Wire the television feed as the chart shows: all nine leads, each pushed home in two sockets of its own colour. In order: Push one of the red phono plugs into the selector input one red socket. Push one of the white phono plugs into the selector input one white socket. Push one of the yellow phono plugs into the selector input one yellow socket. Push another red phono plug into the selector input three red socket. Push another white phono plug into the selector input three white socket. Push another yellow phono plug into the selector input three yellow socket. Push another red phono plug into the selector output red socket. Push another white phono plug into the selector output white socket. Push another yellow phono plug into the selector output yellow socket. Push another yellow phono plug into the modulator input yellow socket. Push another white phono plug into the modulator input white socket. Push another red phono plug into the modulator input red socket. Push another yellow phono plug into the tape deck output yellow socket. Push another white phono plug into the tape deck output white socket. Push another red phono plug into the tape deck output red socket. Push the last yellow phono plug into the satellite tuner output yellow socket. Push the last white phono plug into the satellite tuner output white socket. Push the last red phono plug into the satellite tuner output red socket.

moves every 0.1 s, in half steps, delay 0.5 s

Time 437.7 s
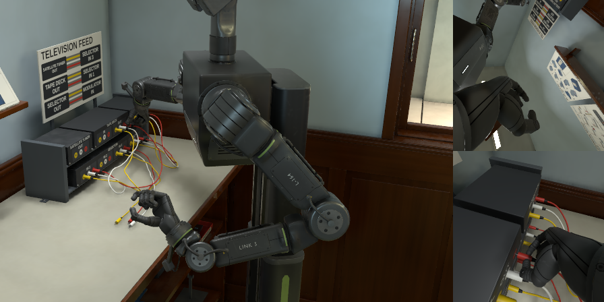C521 R411695800444582487538539584003t514527591i515548592m506537553r492536547l481535543e476639728 L449657559411459479501543410011t514477591i514444592m506463563r492466556l482467550e558659554

R501498496502500501500m499500505r500497504l501499504
R506500494503496505500r500499503l500500503
R515500492505492510500
R520500492506490515500
R522498492506490515500r500500501
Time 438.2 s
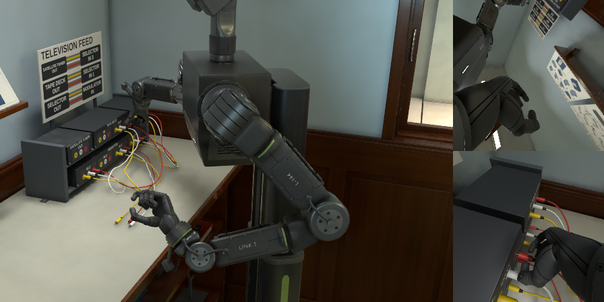C521 R411695800444582487538539584011t514523591i515555591m506537558r492535551l482534546e476639728 L449657559411459479501543410011t514477591i514444592m506463563r492466556l482467550e558659554

R516498495
hold
R503498497501500503500
hold
hold
